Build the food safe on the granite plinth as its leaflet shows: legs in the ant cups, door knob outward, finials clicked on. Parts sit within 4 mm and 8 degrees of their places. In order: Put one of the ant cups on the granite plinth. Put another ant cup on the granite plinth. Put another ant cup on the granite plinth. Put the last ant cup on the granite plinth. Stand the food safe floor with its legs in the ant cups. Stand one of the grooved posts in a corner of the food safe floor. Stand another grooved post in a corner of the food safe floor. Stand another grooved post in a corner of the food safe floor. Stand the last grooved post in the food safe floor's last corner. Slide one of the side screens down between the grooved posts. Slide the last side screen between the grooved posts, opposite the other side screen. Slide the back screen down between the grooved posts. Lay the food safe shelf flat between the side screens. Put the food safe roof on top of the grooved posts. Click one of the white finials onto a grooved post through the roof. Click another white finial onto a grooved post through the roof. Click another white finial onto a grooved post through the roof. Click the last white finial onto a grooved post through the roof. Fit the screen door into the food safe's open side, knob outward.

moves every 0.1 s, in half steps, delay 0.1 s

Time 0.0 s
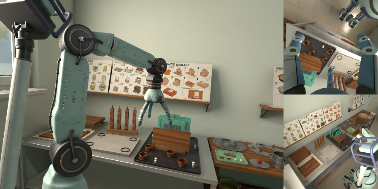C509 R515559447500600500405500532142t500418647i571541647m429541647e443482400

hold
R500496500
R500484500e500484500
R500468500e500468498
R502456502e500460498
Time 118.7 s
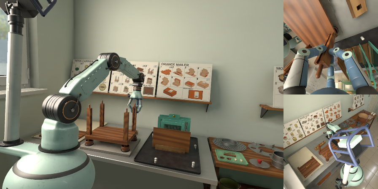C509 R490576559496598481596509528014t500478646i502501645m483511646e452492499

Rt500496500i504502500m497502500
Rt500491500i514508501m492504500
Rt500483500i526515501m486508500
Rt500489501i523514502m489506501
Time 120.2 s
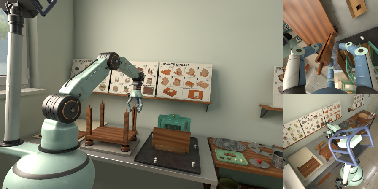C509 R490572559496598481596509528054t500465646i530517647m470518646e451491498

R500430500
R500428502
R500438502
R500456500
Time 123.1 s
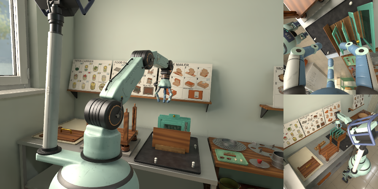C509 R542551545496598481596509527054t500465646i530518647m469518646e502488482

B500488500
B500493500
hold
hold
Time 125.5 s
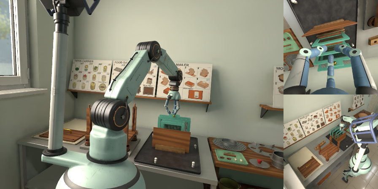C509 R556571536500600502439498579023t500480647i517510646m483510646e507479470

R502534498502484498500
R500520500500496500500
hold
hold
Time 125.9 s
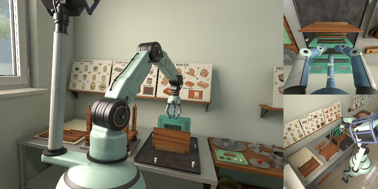C509 R556577536500600503429498571024t500480647i517510646m483510646e508480471

hold
R500518502500500498500
R500536504
R500540504
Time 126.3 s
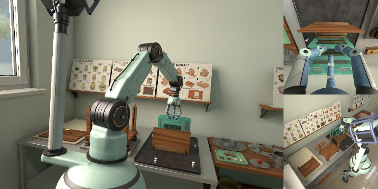C509 R556581536501600503429498571024t500480647i517510646m483510646e509481472

R500536502502500498500
R498534500
R498526500t500505500i497498500m504498500
R500514502
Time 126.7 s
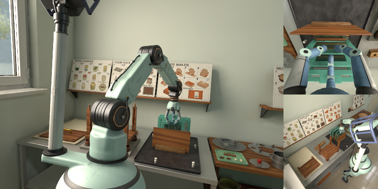C509 R556588537502600504429498571023t500481647i517510646m483510647e510484474

Rt500505500i497498500m504497500
Rt500505500i496498500m504497500
Rt500505500m504497500
Rt500505500i496498500m504498500
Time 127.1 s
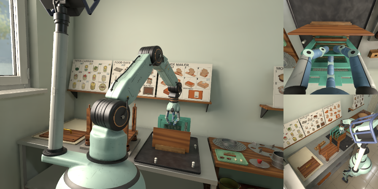C509 R556588537502600504429498571012t500487647i513507646m488507647e510484474

Rt500506500i496498501m501500500
Rt500506499i496498500
Rt500507499i496497500
Ri495497499
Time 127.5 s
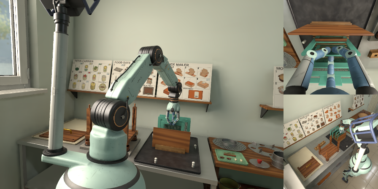C509 R556588537502600504429498571006t500492647i509505647m487508648e510484474

Ri495497500
Rt500502499i498499499m504497498
Rt500510494i489494492m513492492
Rt500518489i480488484m523486485
Rt500522485i475485479m528483479
hold
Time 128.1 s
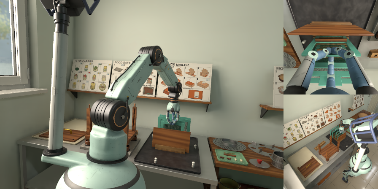C509 R556589537502600504429498571000t500495646i505504646m489507647e510484474

hold
R500486500
R500472498
R500466498
R500462500m526484480
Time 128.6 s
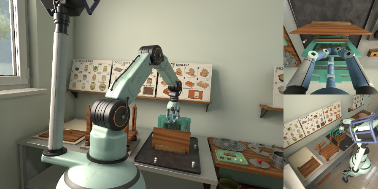C509 R556585537502600504429498571000t500495646i505504645m489507647e509482472

R490452502
R478438503
R456422504t500520487
R436414505
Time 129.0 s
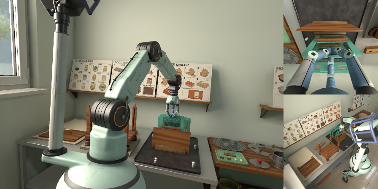C509 R553573537502600504429498571000t500495646i505504645m489507646e503476468

R426408507
R426408507
R426408507
R426406509
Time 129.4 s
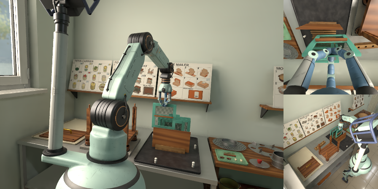C509 R536552538502600504429499571000t500495646i506504645m489507646e493468461

R424408509500498502500
R420410508498494502500
R412418508498486502500
R403432510498474502500
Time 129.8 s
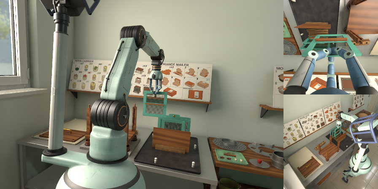C509 R519532539502600504427499568000t500495646i506504645m489507646e485463456

R393444511498462500500
R391456511498452500500
R387462511498446500500
R385464511498444500500
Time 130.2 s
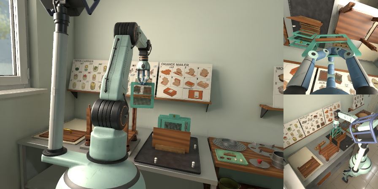C509 R495520541502600503409500543000t500495646i506504645m489507646e477461454

R387466511498444502500
R385468511498444502500
R385474511498444502500
R383478511498444502500
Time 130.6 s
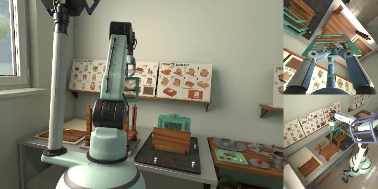C509 R470513543501600502400501501000t500495646i506504645m489507646e471462457

R381486511498442502500
R379492510500442502500
R381496511500444502500
R383500511498446502500
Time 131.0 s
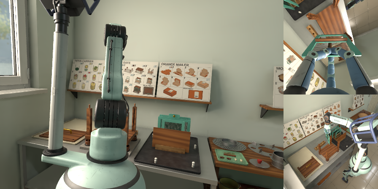C509 R444510545500600502409501458000t500495646i506504645m489507646e462466463

R393504511498450502500
R410506508500458502500
R444516503500474502500
R478524501500490502500
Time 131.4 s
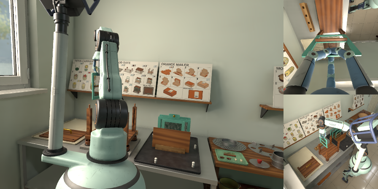C509 R422511547500600501429500429000t500495646i506504645m489507646e453471469

R496518500
hold
hold
hold
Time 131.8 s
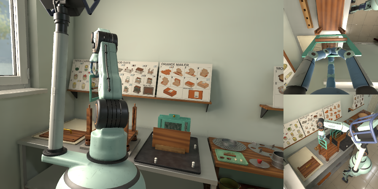C509 R420514547499600500431500428000t500495646i506504645m489507646e453471469

hold
R502502500
R504506502502502500500
R506508502502502502500
R506508502502502502500
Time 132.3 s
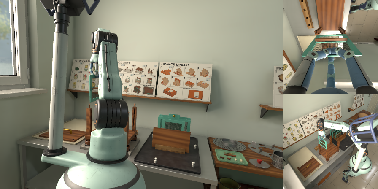C509 R421515547499600501430500429000t500495646i506504645m489507646e454470468

R506508504502504502500
R506510504
R506510502500502502500
R504510500
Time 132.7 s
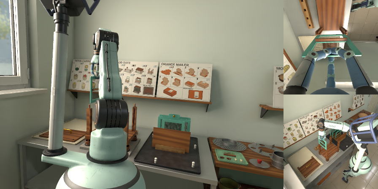C509 R422517548497600502429500430000t500495646i506504645m489507646e455469467

R502510500
R500510500
R498510500
R498510500
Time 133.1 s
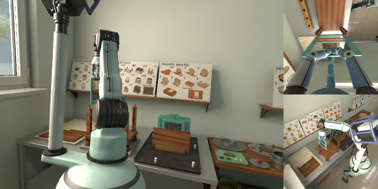C509 R423519548497600502428499430000t500495646i506504645m489507646e455469467

R500510500
R500512500
R500512500
R500510500
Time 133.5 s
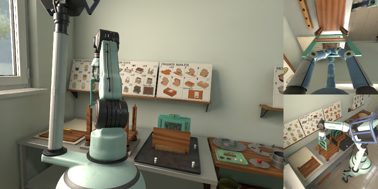C509 R422522548497600502428499430000t500495646i506504645m489507646e456469467

R500510500
R500510500
R500510500
R500512500
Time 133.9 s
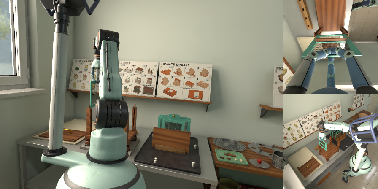C509 R422524548497600502428499430000t500495646i506504645m489507646e456469467

R502512498
R502510498
R500504500
hold
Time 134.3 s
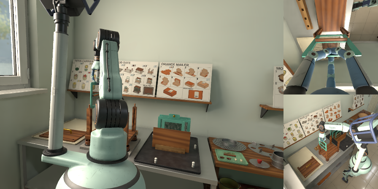C509 R423527548497600502428499430000t500495646i506504645m489507646e456469466

hold
R500526500
R500554500
R500574500
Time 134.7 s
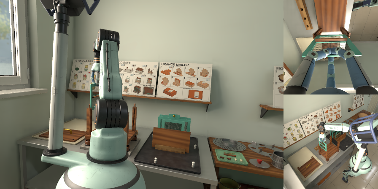C509 R423532548497600502428499430000t500495646i506504645m489507646e456469467

R498582500
R500584500
R500584498
R500584498500500502500
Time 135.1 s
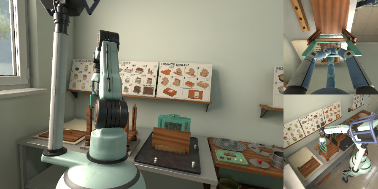C509 R422551548497600502428499430000t500495646i506504645m489507646e455470469

R500582500
R500566500
R500548498
R500536498
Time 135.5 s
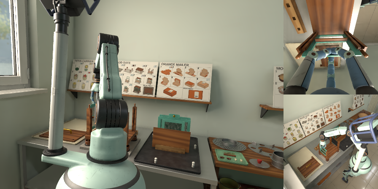C509 R422566548496600501428498430000t500495646i506504645m489507646e454473472

R500524500
R500514500
hold
hold
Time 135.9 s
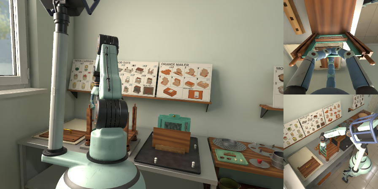C509 R422569548496600502428498430000t500495646i506504645m489507646e454474473

R500500500
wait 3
Rt500513493i485491490m517489490
R500502500t500502499i497498499m503498499
R500504500t500498500i501501500m499501500
Rt500496500i504503500m497502500
Rt500490499i507505499m494503499
Rt500490500i507505500m492503499
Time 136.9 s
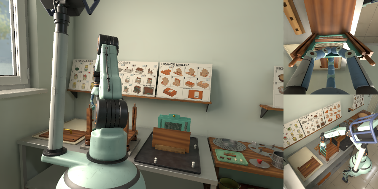C509 R422570548496600502428498430009t500490646i509506646m486510647e454474473

Rt500491500i506503501m495502500
Rt500496500m500499500
Rt500499500m503498500
hold
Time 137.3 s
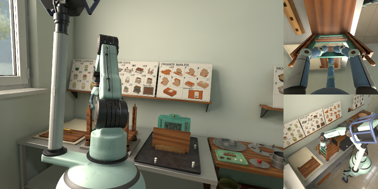C509 R422570548496600502428498430021t500482646i515509646m483510646e454474473

R500488500t500498500i503501500m500499500
R500462500m499500500
R508442498500506500500i502501500
R532438495500518500500
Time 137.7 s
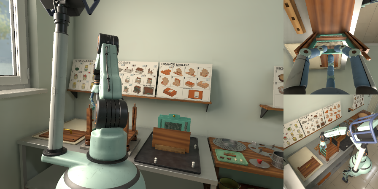C509 R423563548496600502427498431023t500480646i517510646m483510646e455472471

R563452489500532500500
R595482482498548500500
R615504477498560500500
R623512476498566500500
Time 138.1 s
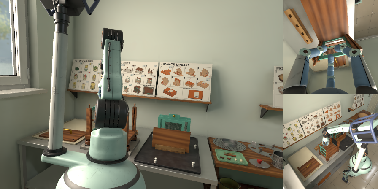C509 R442557544496600503408498461024t500480646i517510646m483510646e464466464

R621512476498566500500
R621514476496564498500
R625514476498566498500
R623512478498564498500
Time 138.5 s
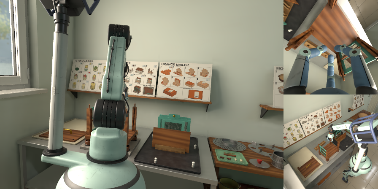C509 R470560539497600503401497510024t500480646i517510646m483510646e472463458

R623512478498564500500
R623514476498566500500
R623514478498566498500
R623514484498566498500
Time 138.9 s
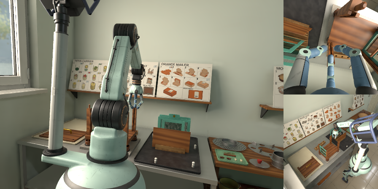C509 R497563534498600503418496557024t500480646i517510646m483510646e480463457

R624516494500566498500
R622516510500566498500
R619516523500566498500
R620516538500566500500
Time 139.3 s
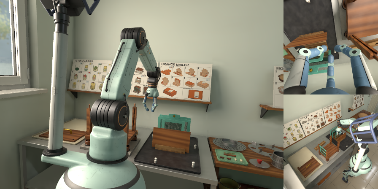C509 R524566536499600503456497590024t500480646i517510646m483510646e491468463

R618516547500566500500
R614518549500564498500
R612520549500564498500
R598522543502556498500
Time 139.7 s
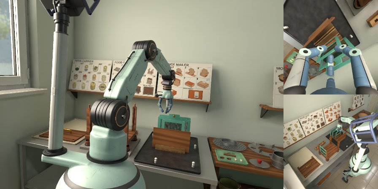C509 R549570546500600503505497600024t500480646i517510646m483510646e505482475

R579528534502544498500
R541532520502524498500
R516530511
R502516504
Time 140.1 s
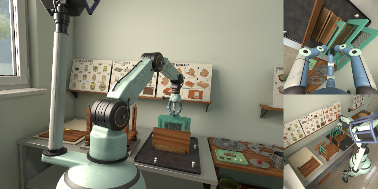C509 R561576551501600503526496596024t500480646i517510646m483510646e512492480

R500506502500500500500
hold
hold
R498516502
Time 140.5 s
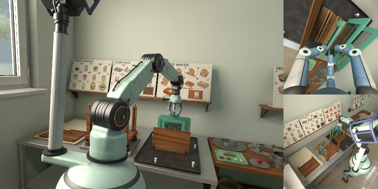C509 R561577551501600503526497596024t500480646i517510646m483510646e513492480

R496534502
R498542502
R500540502
R500534502
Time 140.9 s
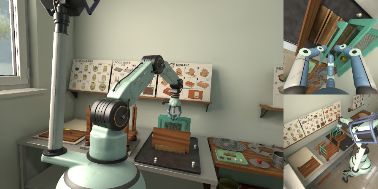C509 R560585552501600503526497596024t500480646i517510646m483510646e513495482

R498528500t500504500i496498500m504498500
R498516500
Rt500504500i496498500m504498500
Rt500504500i496497500m504498500
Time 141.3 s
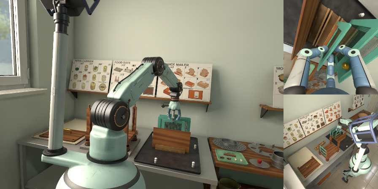C509 R560589552501600503526497596016t500484646i514508647m486508646e514496483

Rt500504500i496497500m504498500
Rt500504500i496497500m504498500
Rt500504500i495497500m504497500
Rt500499500i495497500m504497500
